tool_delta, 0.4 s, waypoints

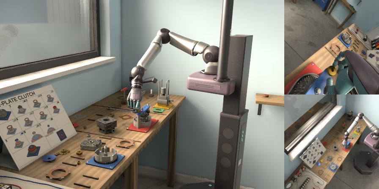R -19 516 1523, 2 100 0, -14 0 -99, 21, tips 17 22 107, 17 72 107, 6 44 67, -10 41 58, -22 40 54. Base. Camera 618, 0 26 97, 100 -1 0

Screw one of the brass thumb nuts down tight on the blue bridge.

R499501496500500496499t500500500i500500500m500499506r500500505l501499505 B500500500
